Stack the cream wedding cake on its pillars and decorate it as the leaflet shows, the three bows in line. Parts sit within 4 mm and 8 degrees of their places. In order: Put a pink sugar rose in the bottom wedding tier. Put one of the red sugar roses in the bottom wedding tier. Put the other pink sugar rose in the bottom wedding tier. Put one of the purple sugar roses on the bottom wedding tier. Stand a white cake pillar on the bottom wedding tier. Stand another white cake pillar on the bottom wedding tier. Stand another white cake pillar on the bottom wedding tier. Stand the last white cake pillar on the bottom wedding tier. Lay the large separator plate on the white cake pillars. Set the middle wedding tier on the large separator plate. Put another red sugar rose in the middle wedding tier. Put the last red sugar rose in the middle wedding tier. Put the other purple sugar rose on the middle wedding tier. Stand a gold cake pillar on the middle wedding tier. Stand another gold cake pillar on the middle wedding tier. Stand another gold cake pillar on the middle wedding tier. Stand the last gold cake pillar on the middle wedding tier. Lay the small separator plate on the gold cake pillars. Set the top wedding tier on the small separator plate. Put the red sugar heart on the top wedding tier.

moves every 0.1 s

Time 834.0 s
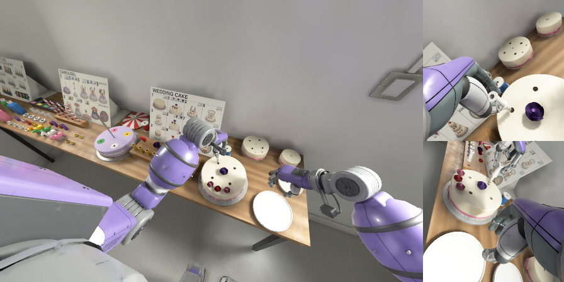C548 R564627300500600500436500577038t515521624i524573625m506573625r490540566e603588214 L510622338500600500447500415013t515468624i524440626m506440625r489458556e448605271 E520548

L499501499499500498500
L498502499499500496500
L499502499500500497500
L500504500
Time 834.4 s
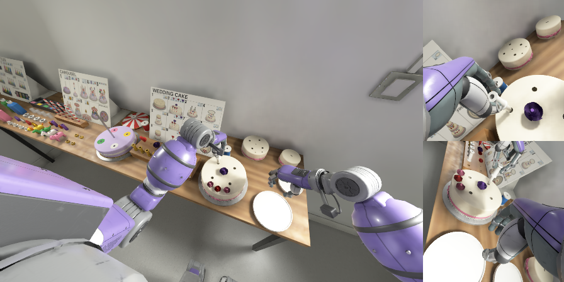C548 R564627300500600500436500577038t515521624i524573625m506573625r490540566e604588214 L510622338504600500447502415013t515468624i524440626m506440625r489458556e447606270 E520548

L500505500
L500506500
L500508500
L500511500
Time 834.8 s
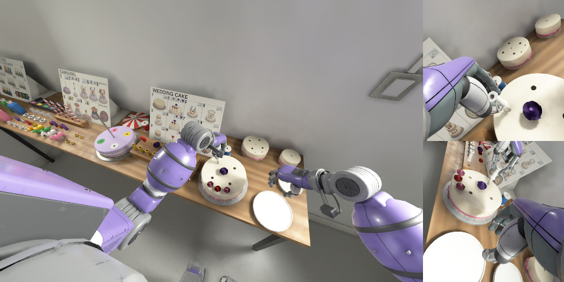C548 R564627300500600500436500577038t515521624i524573625m506573625r490540566e603588214 L510625338504600500447502415013t515468624i524440626m506440625r489458556e447606269 E520548

L500513500
L500514500
L499513499
L500510500
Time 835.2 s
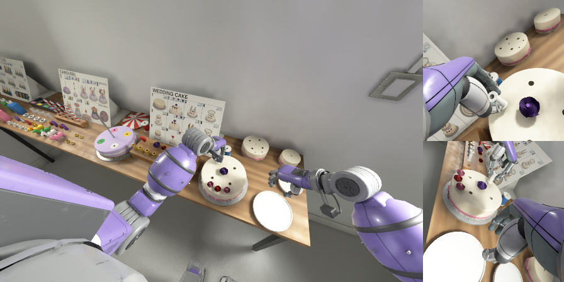C548 R564627300500600500436500577038t515521624i524573625m506573625r490540566e603588214 L510631337504600499447501415013t515468624i524440626m506440625r489458556e446607266 E520548

L500508500
L500505500
L500502500
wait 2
Lt501494499i499504499m500502500
Lt500501500i500501500m500501500
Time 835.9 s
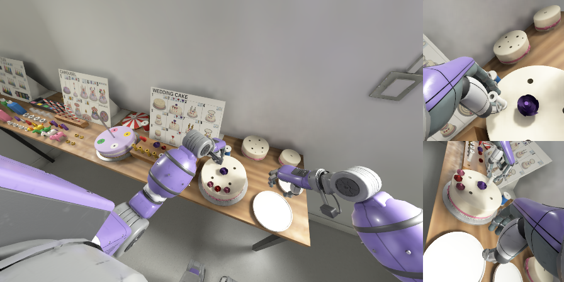C548 R564627300500600500436500577038t515521624i524573625m506573625r490540566e603588214 L510633338504600500447502415015t514470625i524440626m506440626r489458556e446607266 E520548

Li500499500m500499500
Lt500501500i500498500m500498500
Lt500501500i500497500m500497500
Lt500503500i500497500m500497500
Lt500508500i500491500m500493500r500501504
Lt501505500r501502506
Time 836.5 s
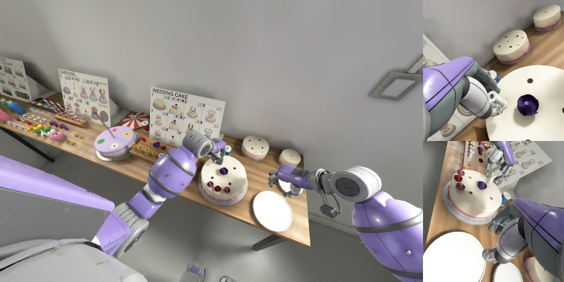C548 R564627300500600500436500577038t515521624i524573625m506573625r490540566e603588214 L510633338504600500447502415024t514473625i524435626m506435625r489458557e446607266 E520548

Li500495499r501502506
Li500499499m500498500r500501505
Lr500500504
hold
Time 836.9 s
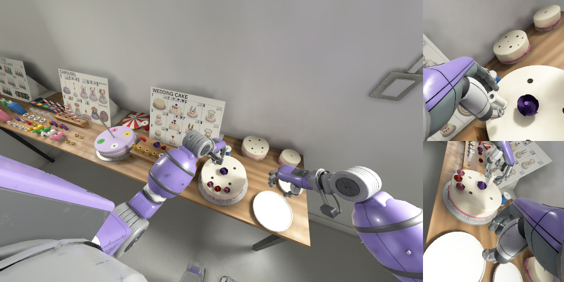C548 R564627300500600500436500577038t515521624i524573625m506573625r490540566e603588214 L510633338504600500447502415031t515476625i524430625m506430626r490460564e446607266 E520548

L500495500
L500487500r500500501
L499478500
L498469500
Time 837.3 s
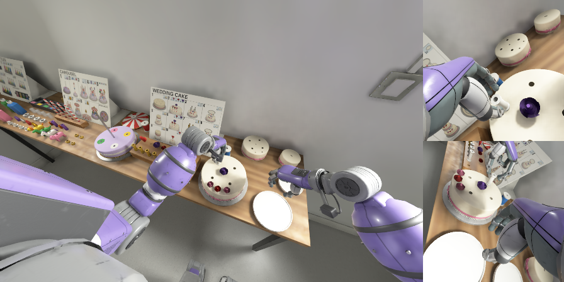C548 R564627300500600500436500577038t515521624i524573625m506573625r490540566e603588214 L510628337504600500447502415031t515476625i524430625m506430626r490460566e446606267 E520548

L494468500
L485472500499500501500
L474483500
L464497500500500501500
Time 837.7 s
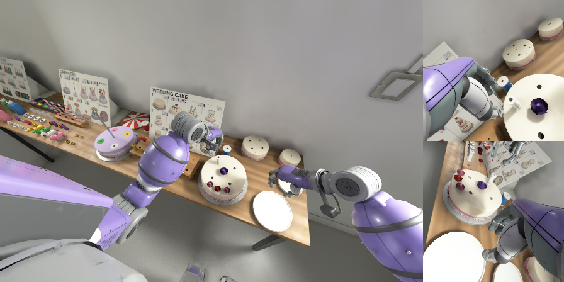C548 R564627300500600500436500577038t515521624i524573625m506573625r490540566e603588214 L503616337503600500447501415031t515476625i524430625m506430626r490460566e443604271 E520548

L458509500
L455516500500500501500e469499479
L456519499
L457519499500499501500
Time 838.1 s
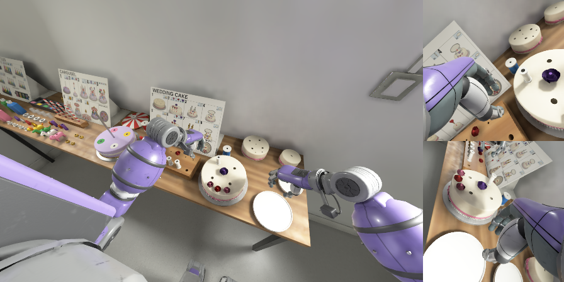C548 R564627300500600500436500577038t515521624i524573625m506573625r490540566e603588213 L484622337502600500447501415031t515476625i524430625m506430626r490460566e430603263 E520548

L457519500
L458519500500500501500
L465516500500500501500
L476511500
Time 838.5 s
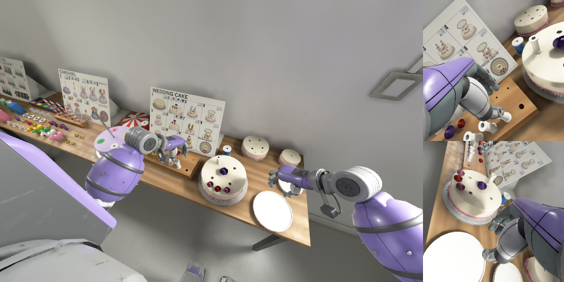C548 R564627300500600500436500577038t515521624i524573625m506573625r490540566e604588214 L467629337501600500447500415031t515476625i524430625m506430626r490460566e419600254 E520548

L487506500
L495503500500500501500
hold
L500500500
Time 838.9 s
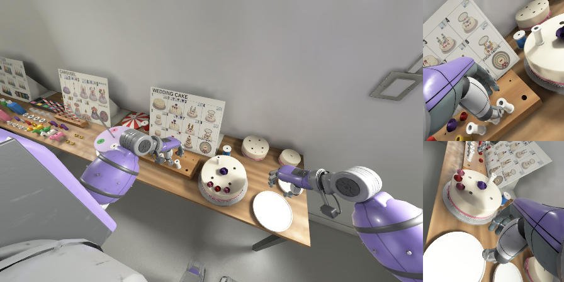C548 R564627300500600500436500577038t515521624i524573625m506573625r490540566e603588214 L463631337500600500447500415031t515476625i524430625m506430626r490460566e417599253 E520548

hold
L500505499
L500514499500499500500
L499519499
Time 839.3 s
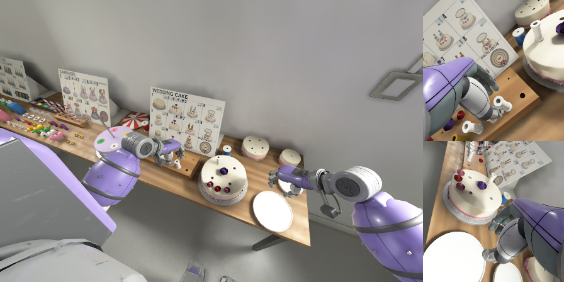C548 R564627300500600500436500577038t515521624i524573625m506573625r490540566e603588214 L463635337500600500448500415031t515476625i524430625m506430626r490460566e417600252 E520548

L500519500
L500515500
hold
hold
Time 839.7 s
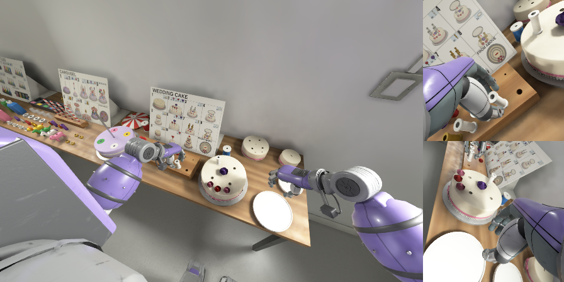C548 R564627300500600500436500577038t515521624i524573625m506573625r490540566e603588214 L463640337500600500448500415031t515476625i524430625m506430626r490460566e418601250 E520548

hold
Lt500494500i500504500m500505500
hold
Lt500495500i500504500m500506500
Lt500495500i500504500m500506500
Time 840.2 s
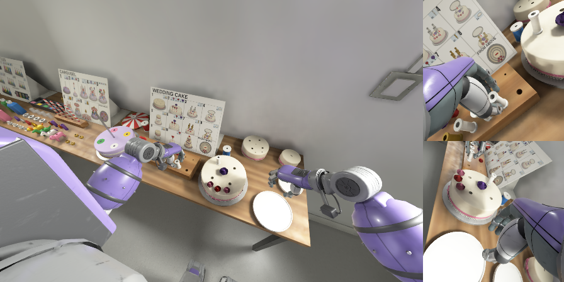C548 R564627300500600500436500577038t515521624i524573625m506573625r490540566e603588214 L463640337500600500448500415020t515470625i524434625m506436626r490460566e418601250 E520548

Lt500496500i500504500m500506500
Lt500495500i500505500m500506500
Lt500500499i500505500m500501499
Lt500500499i500505500
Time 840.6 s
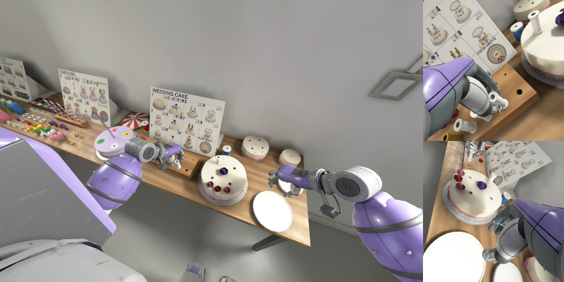C548 R564627300500600500436500577038t515521624i524573625m506573625r490540566e603588214 L463640337500600500448500415016t515470625i524439626m506439626r490460566e418601250 E520548

L500501500t500493498i500501499m500504498
Lt501487497i499501499m500506498r500500497
hold
Lt501490498i499503499r500500497
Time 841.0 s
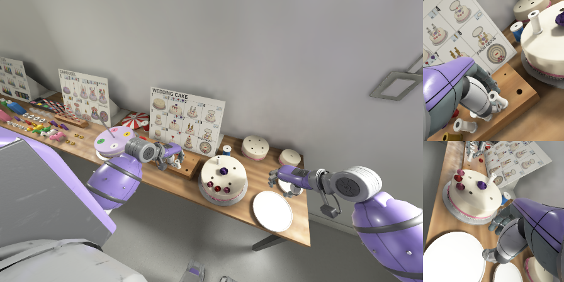C548 R564627300500600500436500577038t515521624i524573625m506573625r490540566e603588214 L463640337500600500448500415014t515467624i524438625m507439626r490460563e418601250 E520548

L500495500m499506498r500500497
L500486500
L500476500r500500497
L500469500
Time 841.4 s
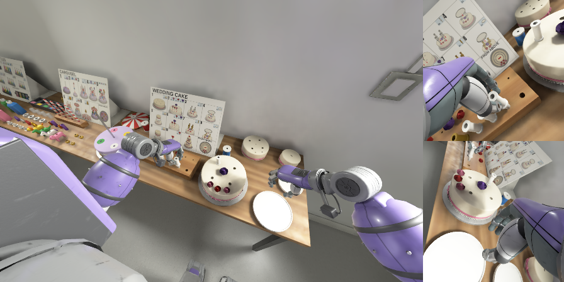C548 R564627300500600500436500577038t515521624i524573625m506573625r490540566e603588214 L463632336500600500448500415013t515467625i524438625m506440626r490460560e417600252 E520548

L502461500r500499497e497496512
L504456498
L512458495t501490497i499504499m500507498r500499498
L522464491t501489496i499505498m500507497r500499498
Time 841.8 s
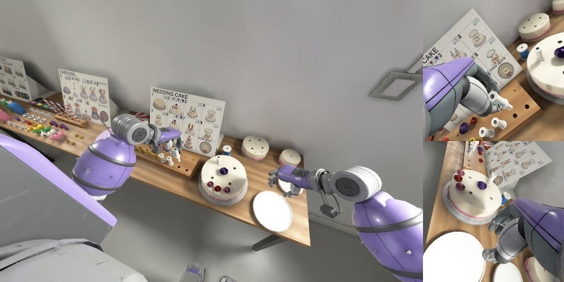C548 R564627300500600500436500577038t515521624i524573625m506573625r490540566e604588214 L467614335500600500448500414013t516467625i523438625m506440626r490459557e416598258 E520548

L532476486500501500500t501487496
L540493483m500508496r500499499
L544506481m500507497
L545514480t500488497r500499500
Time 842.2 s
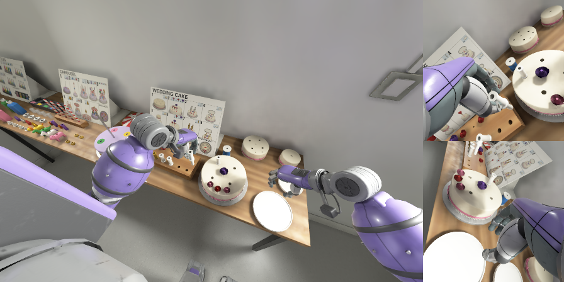C548 R564627300500600500436500577038t515521624i524573625m506573625r490540566e603588214 L485612327500600500448500415013t516467624i523439625m506440625r490457556e424601263 E520548

L544519481
L541520482
L533517485
L524512489
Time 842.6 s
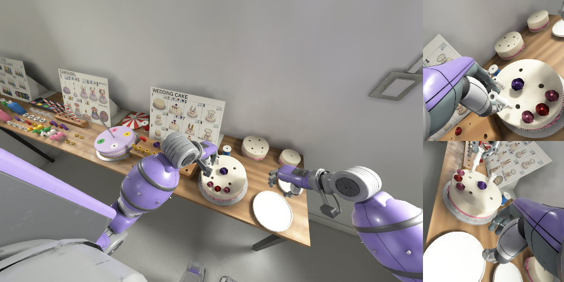C548 R564627300500600500436500577038t515521624i524573625m506573625r490540566e603588214 L501620320500600500447500415013t515468625i523439625m506440625r490457556e434606260 E520548

L514508494
L506503498
hold
hold
L499501499500501502500
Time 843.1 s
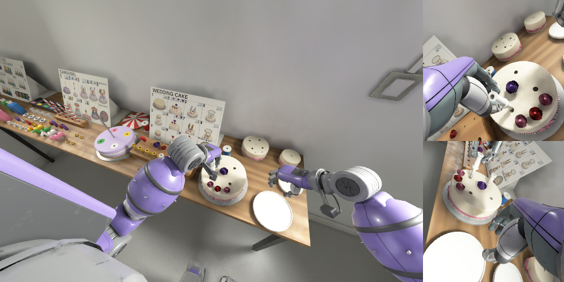C548 R564627300500600500436500577038t515521624i524573625m506573625r490540566e603588214 L504621319500600500447500415013t515468625i523439625m506440625r490457556e437607259 E520548

L499502499500501503500
L500502500500500502500
L500503500
L500505500
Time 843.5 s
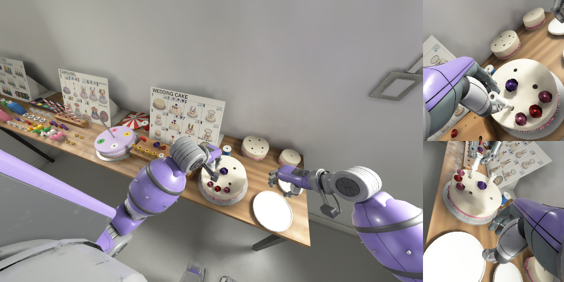C548 R564627300500600500436500577038t515521624i524573625m506573625r490540566e603588214 L503622319497600500447499415013t515468625i523439625m506440625r490457556e437607259 E520548

L500506500
L500508500
L500511500
L500513499
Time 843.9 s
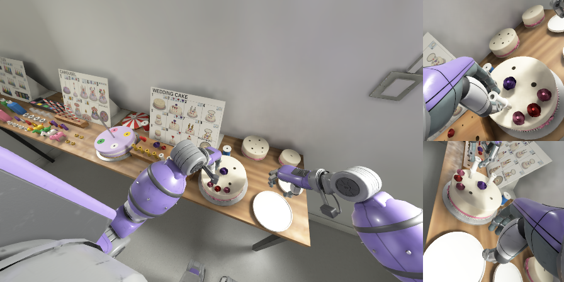C548 R564627300500600500436500577038t515521624i524573625m506573625r490540566e603588214 L503626319497600500447498415013t515468625i523439625m506440625r490457556e437607257 E520548

L500513500
L500512500
L500511500i500504499m499508496
L500508500
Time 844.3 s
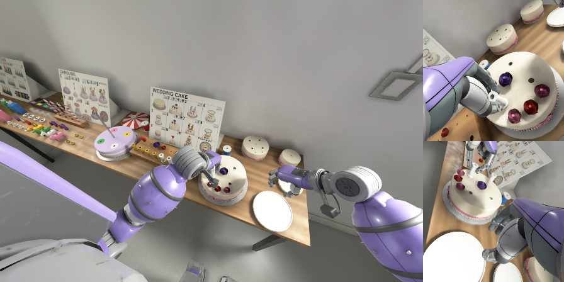C548 R564627300500600500436500577038t515521624i524573625m506573625r490540566e603588214 L503632319497600500447498415013t515468625i524439625m506440625r490457556e436607255 E520548

L500504500
L500502500
hold
hold
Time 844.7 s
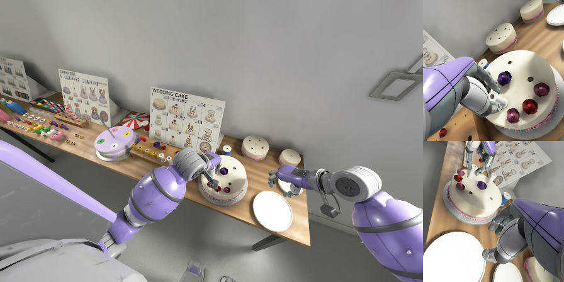C548 R564627300500600500436500577038t515521624i524573625m506573625r490540566e603588214 L503633319497600500447499415013t515468625i524439625m505441625r490457556e435607255 E520548

L500500500500500501500t499490498i499503500m500506498
Lt500497499i500501500m500502499
Lt500501500i500499500m500499500
L500501500t500501500
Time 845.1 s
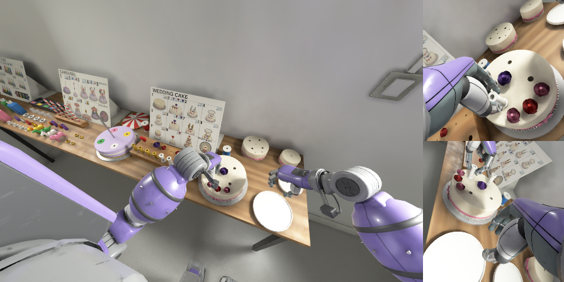C548 R564627300500600500436500577038t515521624i524573625m506573625r490540566e603588214 L503633319496600500447498415015t515469625i524438625m506440625r490457556e436607255 E520548

Lt500502500i500498500m500498500
Lt500502500i500497500m500498500
Lt500506500i500494500m500493500r500501501
Lt500506499i500493500m500492500r500501505
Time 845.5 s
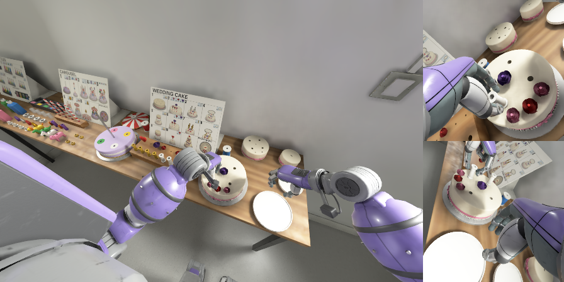C548 R564627300500600500436500577038t515521624i524573625m506573625r490540566e603588214 L503633319496600500447498415025t515473625i524433625m506434625r490457557e436607255 E520548

Li500496500r500503506
Lm501497500r500502507
L500498500r500501505
L500491500
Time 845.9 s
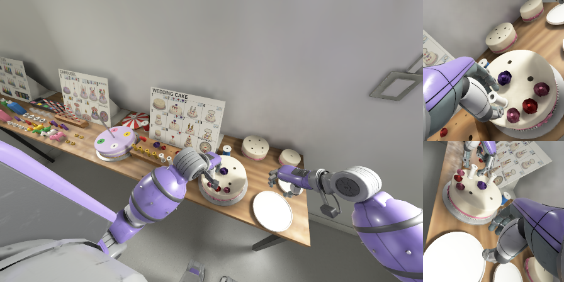C548 R564627300500600500436500577038t515521624i524573625m506573625r490540566e603588214 L503632319496600500447498415031t515476624i524430625m506430625r490460565e436607255 E520548

L500482500r500500502
L499473500
L497465501
L491463504500500499500
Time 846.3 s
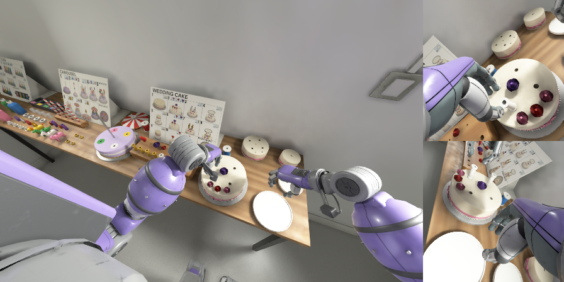C548 R564627300500600500436500577038t515521624i524573625m506573625r490540566e603588214 L502619319497600501447499415031t515476624i524430625m507430625r490460566e437607260 E520548

L483466508
L471478513
L462491517500499499500
L459504518e474493491
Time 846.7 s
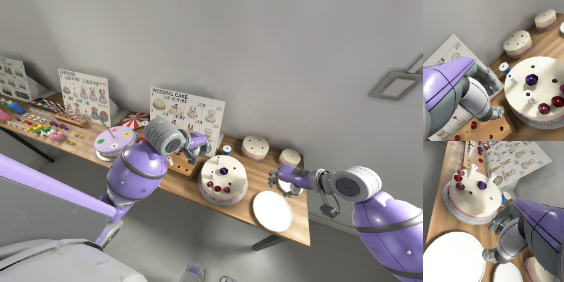C548 R564627300500600500436500577038t515521624i524573625m506573625r490540566e603588214 L489611325498600501448500415031t515476624i524430625m507430625r490460566e431604264 E520548

L458512519e474493487
L458516519500500500500e474491486
L459516518e477491487
L458518518
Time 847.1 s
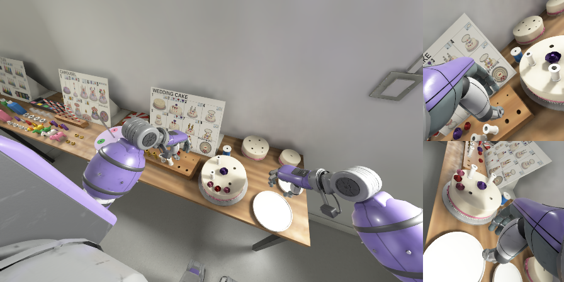C548 R564627300500600500436500577038t515521624i524573625m506573625r490540566e603588214 L470618334499600500447499415031t515476624i524430625m507430625r490460566e420600258 E520548

L459520518500499499500
L462521517
L468522514
L478520510
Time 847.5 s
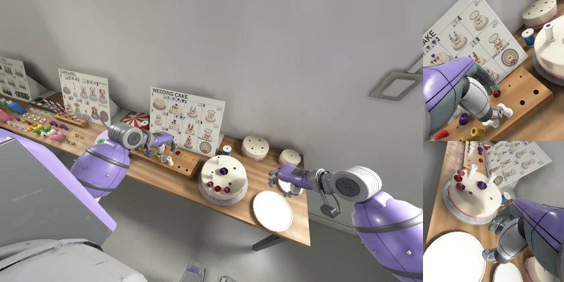C548 R564627300500600500436500577038t515521624i524573625m506573625r490540566e604588214 L455628340500600500448500415031t515476624i524430625m507430625r490460566e413597255 E520548

L489516505
L496509502
hold
hold
hold
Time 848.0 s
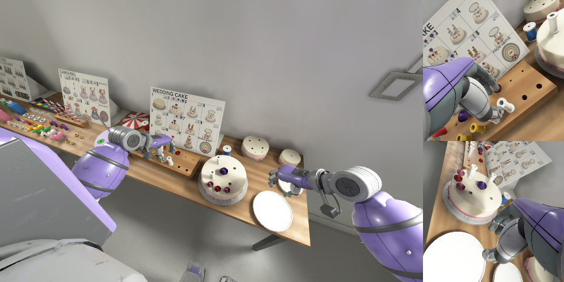C548 R564627300500600500436500577038t515521624i524573625m506573625r490540566e603588214 L453631341500600500448500415031t515476624i524430625m507430625r490460566e413597254 E520548

L500510500500500499500
L500519500
L500521499
L500519500
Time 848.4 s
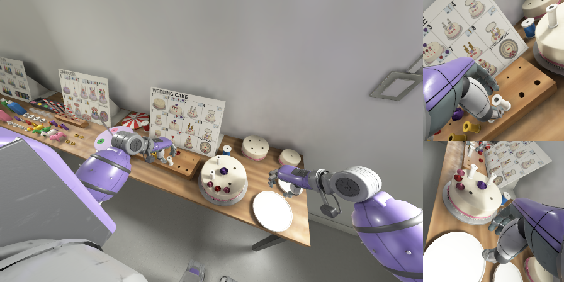C548 R564627300500600500436500577038t515521624i524573625m506573625r490540566e603588214 L453637341501600500448500415031t515476624i524430625m507430625r490460566e414598252 E520548

L500512500
hold
hold
hold
Lt500496500i500504500m500505500
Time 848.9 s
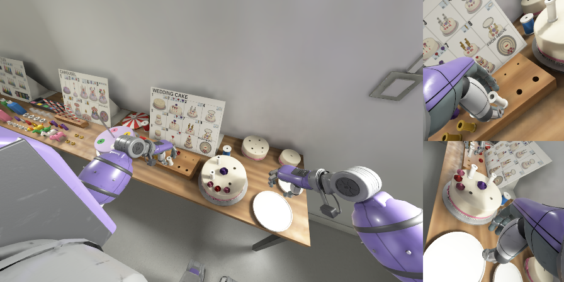C548 R564627300500600500436500577038t515521624i524573625m506573625r490540566e603588214 L453640341500600500448500415031t515476624i524431625m507430625r490460566e415598252 E520548

hold
Lt500496500i500504500m500505500
Lt500497500i500504500m500505500
Lt500497500i500504500m500505500
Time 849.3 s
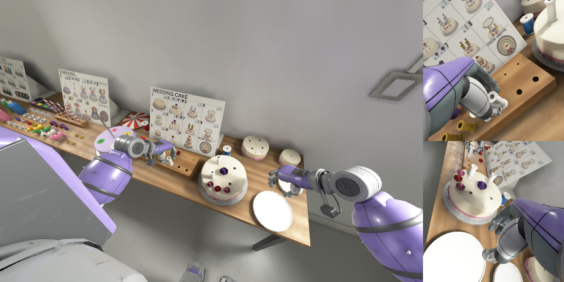C548 R564627300500600500436500577038t515521624i524573625m506573625r490540566e603588214 L453640341500600500448501415020t515471624i524436625m507437626r490460566e415598252 E520548

Lt500497500i500505500m500505500
Lt500497500i500505500m500506500
Lt500501500i500505500m500501499
Lt500499500i499500500m500502499
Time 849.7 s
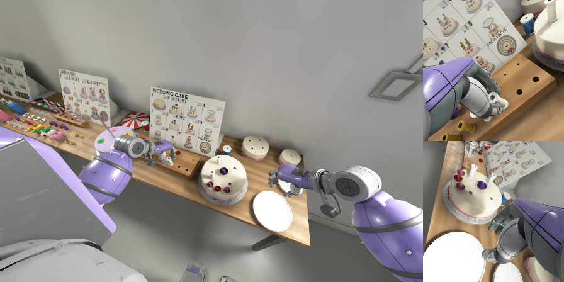C548 R564627300500600500436500577038t515521624i524573625m506573625r490540566e603588214 L453640341500600500448501415016t515472624i524441626m507440625r490460566e415598252 E520548

Lt500493498i499501499m500503498r500500499
Lt501488497i499503498m499505498r500500497
Lt501491498i500503499m499504499
L500494500r500500497
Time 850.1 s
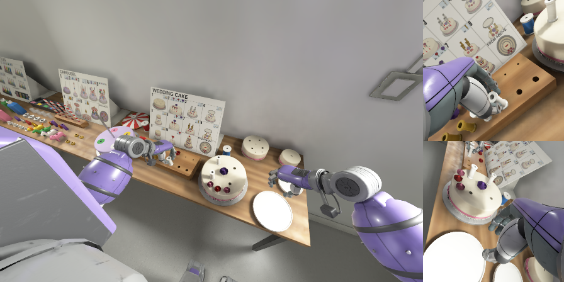C548 R564627300500600500436500577038t515521624i524573625m506573625r490540566e603588214 L453640341500600500448500415014t515469624i524440625m506441626r490460563e415598252 E520548

L500485500i499504499r500500497
L500474500t500493498
L500467500r500500497e495495508
L502461500e495494512
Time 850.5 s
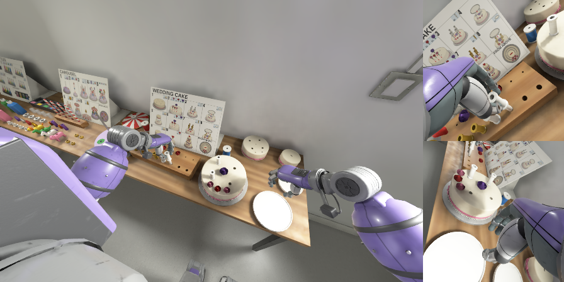C548 R564627300500600500436500577038t515521624i524573625m506573625r490540566e604588214 L453628341500600500448501414014t515469624i524440625m506441626r490460560e413597254 E520548

L506454500r500499497e494492517
L515453498t501492498m500505498e498493522
L526456497499501500500t501491498r500499498
L537467495t501489497i499505498m500506497r500499499
